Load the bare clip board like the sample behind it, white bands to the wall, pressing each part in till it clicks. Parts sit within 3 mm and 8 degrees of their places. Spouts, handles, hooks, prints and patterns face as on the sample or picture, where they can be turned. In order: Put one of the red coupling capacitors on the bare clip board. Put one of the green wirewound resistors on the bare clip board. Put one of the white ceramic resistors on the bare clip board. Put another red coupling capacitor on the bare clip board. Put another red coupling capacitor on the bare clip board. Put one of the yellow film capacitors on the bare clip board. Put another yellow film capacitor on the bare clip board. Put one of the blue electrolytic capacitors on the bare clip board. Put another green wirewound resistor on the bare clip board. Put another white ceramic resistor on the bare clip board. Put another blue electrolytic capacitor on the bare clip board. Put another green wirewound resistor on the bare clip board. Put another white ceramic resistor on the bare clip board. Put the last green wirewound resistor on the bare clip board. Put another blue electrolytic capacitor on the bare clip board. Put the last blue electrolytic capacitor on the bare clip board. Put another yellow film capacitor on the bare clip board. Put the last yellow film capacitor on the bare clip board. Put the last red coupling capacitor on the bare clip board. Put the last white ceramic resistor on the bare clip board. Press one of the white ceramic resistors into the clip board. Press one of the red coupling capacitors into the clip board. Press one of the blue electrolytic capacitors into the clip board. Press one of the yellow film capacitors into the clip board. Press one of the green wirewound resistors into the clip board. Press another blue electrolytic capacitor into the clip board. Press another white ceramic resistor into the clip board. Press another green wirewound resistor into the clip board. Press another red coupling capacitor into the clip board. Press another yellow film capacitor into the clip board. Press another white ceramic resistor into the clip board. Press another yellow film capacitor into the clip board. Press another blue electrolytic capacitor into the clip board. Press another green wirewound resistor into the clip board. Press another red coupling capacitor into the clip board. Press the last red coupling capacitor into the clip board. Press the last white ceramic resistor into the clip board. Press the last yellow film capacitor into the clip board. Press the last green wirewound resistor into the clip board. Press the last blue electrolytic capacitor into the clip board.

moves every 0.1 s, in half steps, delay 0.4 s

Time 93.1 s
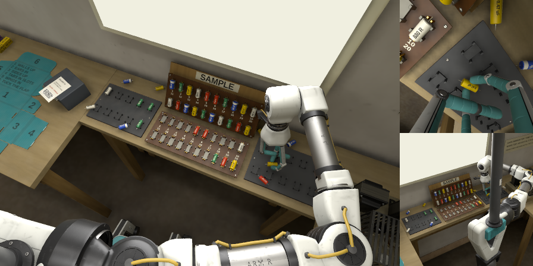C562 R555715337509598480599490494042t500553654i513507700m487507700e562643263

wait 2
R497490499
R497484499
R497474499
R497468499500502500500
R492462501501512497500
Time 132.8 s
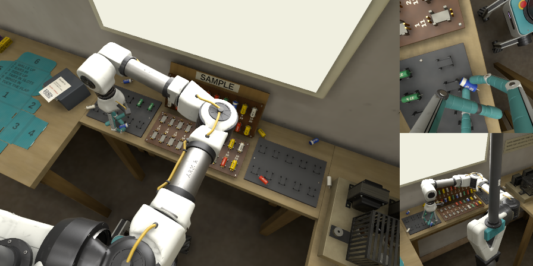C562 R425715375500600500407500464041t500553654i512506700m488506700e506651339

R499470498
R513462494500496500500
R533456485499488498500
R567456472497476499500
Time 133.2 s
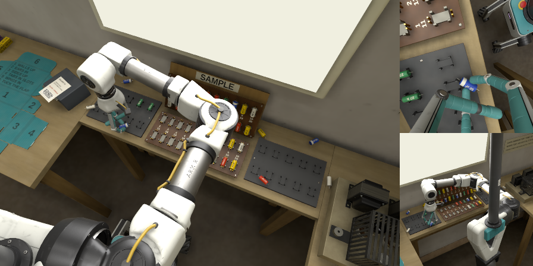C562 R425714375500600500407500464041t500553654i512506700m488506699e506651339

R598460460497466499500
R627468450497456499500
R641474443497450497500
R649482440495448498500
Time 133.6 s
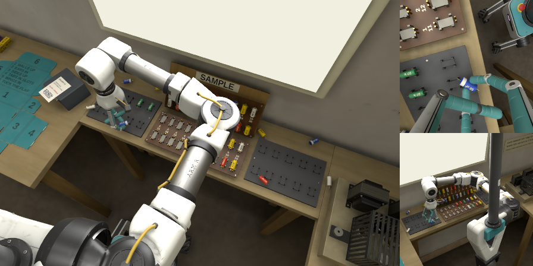C562 R427709374500600500407500462041t500553654i512506700m488506699e508648339

R650490439495446498500
R650496439495446498500
R649502440495446498500
R645506442495448498500
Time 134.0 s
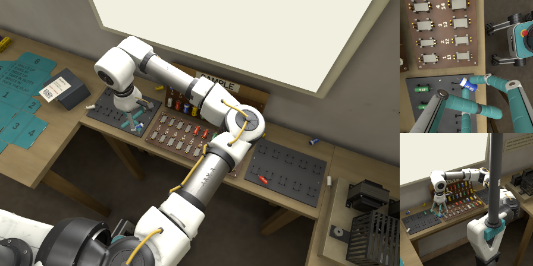C562 R445704367500600499418500443041t500553654i512506700m488506699e524645330

R635514444495452498500e580494375
R612522452495460498500
R583528465495470498500
R547522479497482499500
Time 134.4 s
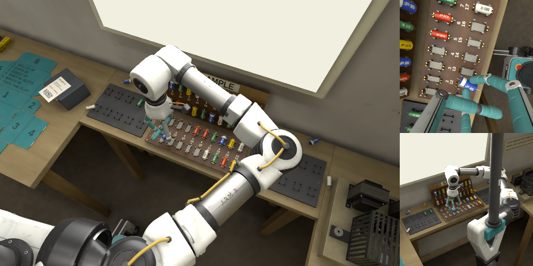C562 R470703358501600497438499421041t500553654i512506700m488506699e542645312

R522512490
R506502495
hold
hold
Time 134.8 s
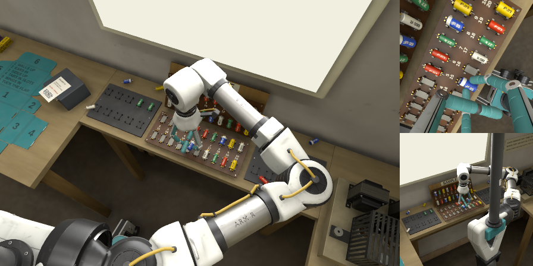C562 R488705351502600495457497410041t500553654i512506700m488506699e553644294

hold
R497504499500498500500
R498512501
R498518501
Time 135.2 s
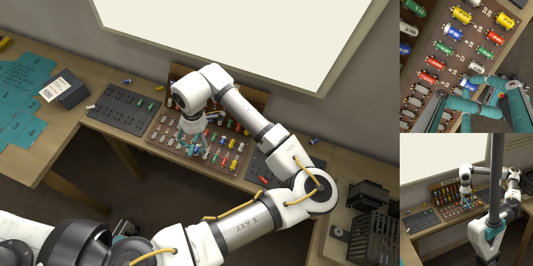C562 R493708349503600495462496408041t500553654i512506700m488506699e554645291

R497518499
R497514499
R497510499
hold
R499502498
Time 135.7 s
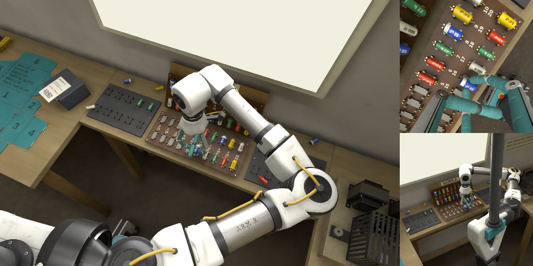C562 R493709349503600495462496407041t500553654i512506700m488506699e554645291

hold
hold
hold
Ri503502500m495503500
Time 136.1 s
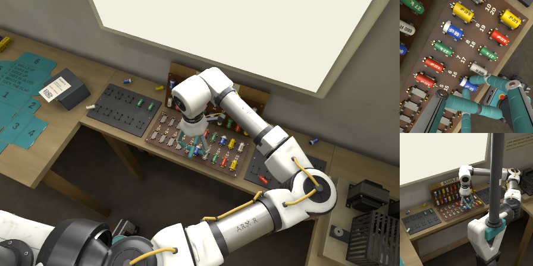C562 R493712349503600495463496407041t500553654i512506700m488506699e554646291

Ri504502500m491505500
Ri506503500m489506500
Ri502501500m496502500
Ri499500500m503499500
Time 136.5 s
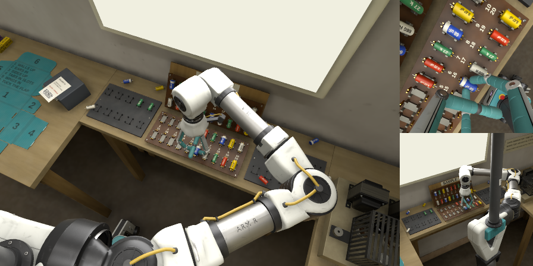C562 R493712349503600495463496407041t500553654i512506700m488506699e554646291

Rm507497501
Rm505498501
Rm502499500
hold
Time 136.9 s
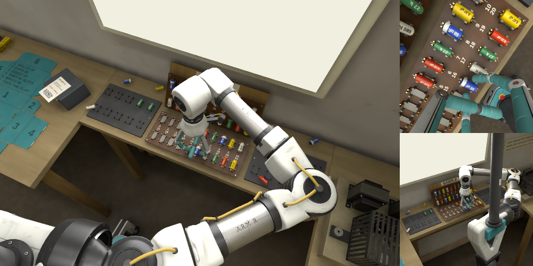C562 R493712349503600495463496407052t500553654i517509700m479511699e554646291

hold
R497488499
R494478501
R483462512502500499500
R469454529
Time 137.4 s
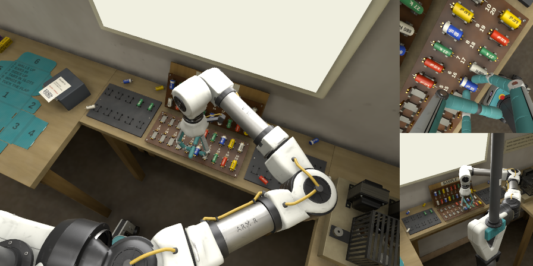C562 R493712349503600495463496407046t500553654i516508700m485509699e554646291

R443452558506500499500
R418458585508500499500
R397466607511500500500
R387476619511502500500
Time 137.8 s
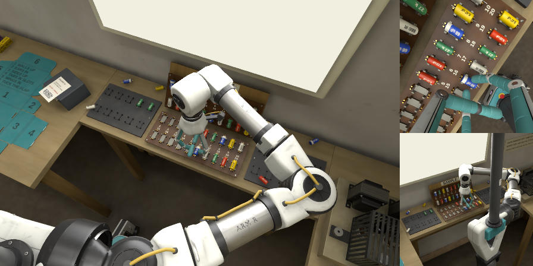C562 R492709350503600495463496407046t500553654i516508700m485509699e554646292

R382488623513502499500e405490617
R380496624513502499500
R381506621513500499500
R387516614513500501500
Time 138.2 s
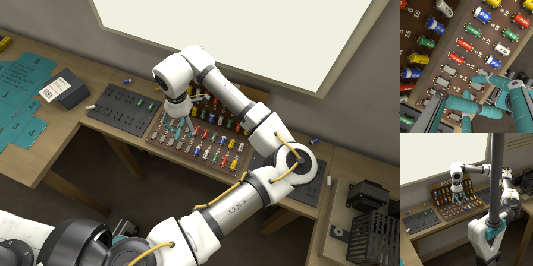C562 R480702364503600499463500407046t500553654i516508700m485509699e546644306

R408528594
R431534570511500500500
R459526540
hold
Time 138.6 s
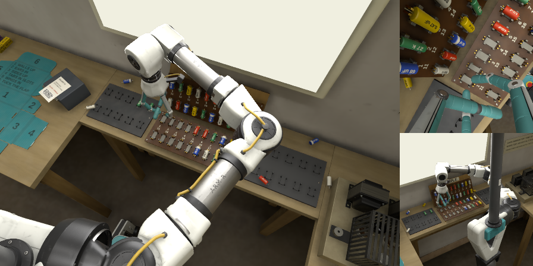C562 R461702384504600504462505408046t500553654i515508700m485509699e529643325

hold
hold
R497500499
hold
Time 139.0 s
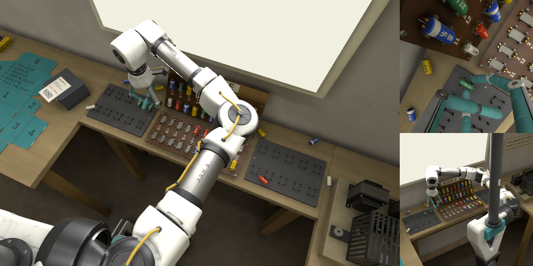C562 R450707396504600509462510408046t500553654i515508700m485509699e517644334

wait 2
R490508502
R485518505
R484528503
R489530500
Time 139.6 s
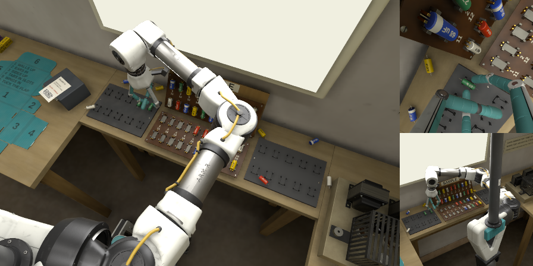C562 R450708396504599510462510408046t500553654i515508700m485509699e517644334

R493524499
R496518500
hold
hold
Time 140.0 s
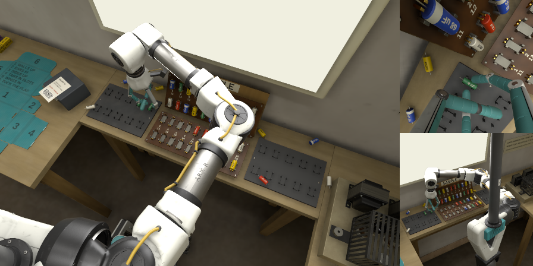C562 R448710397504599510462510408046t500553654i515508700m485509699e515646335

hold
hold
Ri494497500m506497500
hold
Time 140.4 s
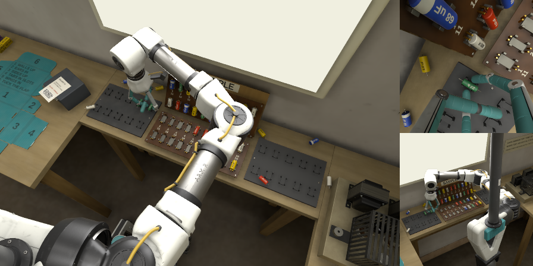C562 R448714397504599510462510408046t500553654i515508700m485509699e515648335

hold
Ri497499500m502499500
Ri496499499m504498500
Ri495498499m505498499
Ri494499498m506497498
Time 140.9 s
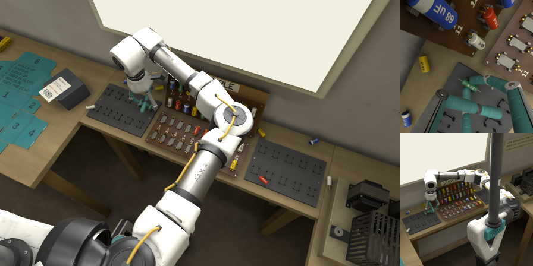C562 R448714397504599510462510408040t500553654i511506700m489507700e515648335

Ri493499498m507498498
Ri493499497m508498497
Ri492500497m509499496
hold
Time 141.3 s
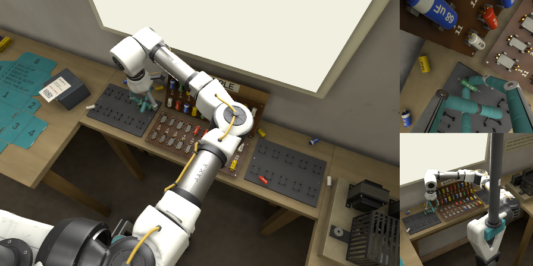C562 R448714397504599510462510408038t500553654i510505700m489505700e515648335

hold
hold
R499492498
R499484498
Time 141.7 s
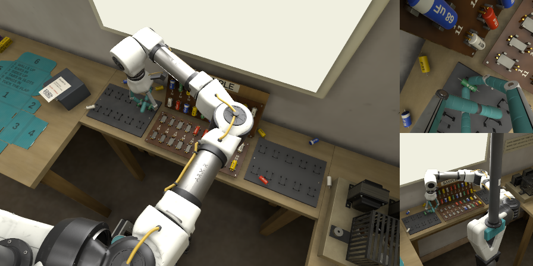C562 R448714397504599510462510408038t500553654i510505699m490504699e515648335

R497476499
R498468496
R505460487
R520454471497500499500
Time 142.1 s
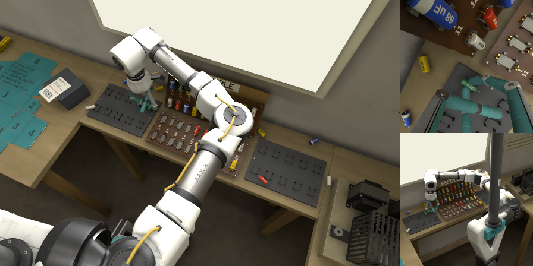C562 R448714397504599510462510408038t500553654i510505699m490505699e515648335

R543454444496500495500
R566458418492500493500
R583466397491498491500
R593476384490498491500
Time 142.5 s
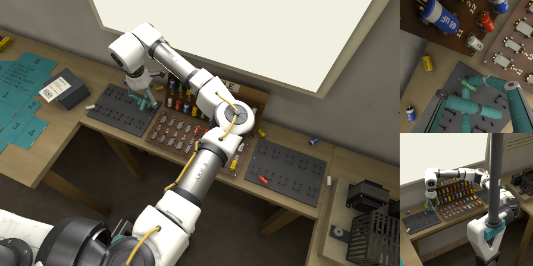C562 R448709396504599510462510408038t500553654i510505699m490505699e515646335

R598488377489498490500e591482420
R600496376489498490500e590470412
R597508380489498490500e584474408
R589516386487498490500
